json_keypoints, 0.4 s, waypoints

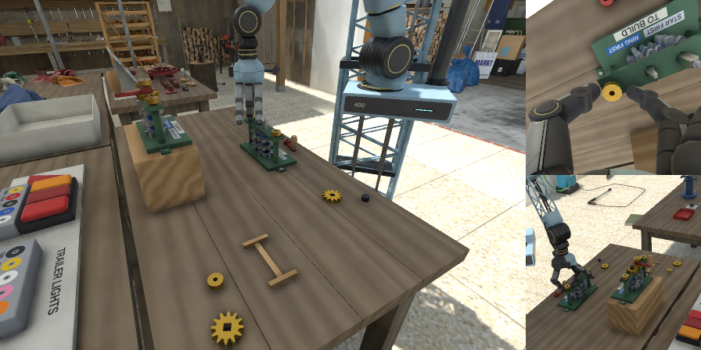R 335 -411 136, 0 0 -100, 93 37 0, 38, tips 0 -31 176, 30 125 157, 0 30 178, -30 124 157. Base. Camera 1179 -36 436, -79 -31 -52, -36 93 -2
{"arm": {"points": [334.6, -411.0, 256.1, 307.9, -421.9, 136.1, 361.4, -400.8, 136.1], "thumb": [0.0, -31.2, 176.2], "index": [30.3, 124.7, 156.7], "middle": [0.0, 29.6, 178.2], "ring": [-30.3, 124.5, 157.0]}, "base": [0.0, 0.0, 0.000]}

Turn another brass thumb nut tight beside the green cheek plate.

{"arm": {"points": [334.6, -410.7, 256.3, 314.2, -418.2, 136.3, 355.0, -404.0, 136.3], "thumb": [0.0, -24.2, 176.2], "index": [30.3, 124.5, 157.0], "middle": [0.0, 21.8, 178.2], "ring": [-30.3, 124.5, 156.9]}, "base": [-0.2, 0.0, 0.000]}
